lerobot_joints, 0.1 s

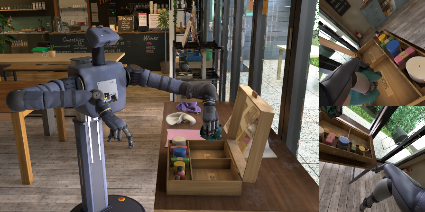R joints 103 65 -100 128 65 -64 55, 484 -209 183, 0 0 -100, 97 26 0, 96, tips 15 -12 123, 24 104 125, 6 107 125, -10 40 67, -21 39 60. L joints 66 44 -56 82 82 -69 -19, 631 214 140, 0 0 -100, -66 75 0, 14, tips 15 -30 124, 21 -60 126, 4 -59 125, -13 -54 122, -28 -55 110. Torso joints 679. Base. Camera 1518 -971 743, -68 67 -30, 70 71 -2
{"right_j1.pos": 102.5, "right_j2.pos": 64.8, "right_j3.pos": -100.4, "right_j4.pos": 128.0, "right_j5.pos": 64.8, "right_j6.pos": -63.9, "right_j7.pos": 55.1, "right_grip.pos": 100, "right_thumb_x.pos": 15.3, "right_thumb_y.pos": -12.5, "right_thumb_z.pos": 122.8, "right_index_x.pos": 23.6, "right_index_y.pos": 104.4, "right_index_z.pos": 124.7, "right_middle_x.pos": 6.0, "right_middle_y.pos": 106.7, "right_middle_z.pos": 125.0, "right_ring_x.pos": -9.9, "right_ring_y.pos": 40.2, "right_ring_z.pos": 66.7, "right_little_x.pos": -21.0, "right_little_y.pos": 38.6, "right_little_z.pos": 59.8, "left_j1.pos": 66.1, "left_j2.pos": 43.6, "left_j3.pos": -55.9, "left_j4.pos": 81.8, "left_j5.pos": 81.7, "left_j6.pos": -68.6, "left_j7.pos": -18.8, "left_grip.pos": 14, "left_thumb_x.pos": 14.9, "left_thumb_y.pos": -30.5, "left_thumb_z.pos": 124.4, "left_index_x.pos": 21.0, "left_index_y.pos": -59.7, "left_index_z.pos": 125.8, "left_middle_x.pos": 3.7, "left_middle_y.pos": -58.7, "left_middle_z.pos": 125.5, "left_ring_x.pos": -12.6, "left_ring_y.pos": -54.0, "left_ring_z.pos": 122.3, "left_little_x.pos": -27.8, "left_little_y.pos": -55.4, "left_little_z.pos": 109.7, "t1.pos": 679.1, "forward.pos": 0.0, "left.pos": 0.0, "turn_left.pos": 0.0}

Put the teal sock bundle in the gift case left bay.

{"right_j1.pos": 102.5, "right_j2.pos": 64.8, "right_j3.pos": -100.4, "right_j4.pos": 128.0, "right_j5.pos": 64.8, "right_j6.pos": -63.9, "right_j7.pos": 55.1, "right_grip.pos": 100, "right_thumb_x.pos": 15.0, "right_thumb_y.pos": -12.8, "right_thumb_z.pos": 123.2, "right_index_x.pos": 24.2, "right_index_y.pos": 105.4, "right_index_z.pos": 123.9, "right_middle_x.pos": 6.0, "right_middle_y.pos": 106.7, "right_middle_z.pos": 125.1, "right_ring_x.pos": -10.0, "right_ring_y.pos": 40.3, "right_ring_z.pos": 66.8, "right_little_x.pos": -20.8, "right_little_y.pos": 38.6, "right_little_z.pos": 59.8, "left_j1.pos": 63.3, "left_j2.pos": 43.4, "left_j3.pos": -56.8, "left_j4.pos": 80.0, "left_j5.pos": 80.7, "left_j6.pos": -64.9, "left_j7.pos": -20.2, "left_grip.pos": 11, "left_thumb_x.pos": 14.9, "left_thumb_y.pos": -32.7, "left_thumb_z.pos": 123.9, "left_index_x.pos": 20.9, "left_index_y.pos": -58.8, "left_index_z.pos": 125.6, "left_middle_x.pos": 3.7, "left_middle_y.pos": -57.9, "left_middle_z.pos": 125.2, "left_ring_x.pos": -12.5, "left_ring_y.pos": -53.2, "left_ring_z.pos": 122.0, "left_little_x.pos": -27.6, "left_little_y.pos": -55.2, "left_little_z.pos": 109.7, "t1.pos": 679.2, "forward.pos": 0.0, "left.pos": 0.0, "turn_left.pos": 0.0}
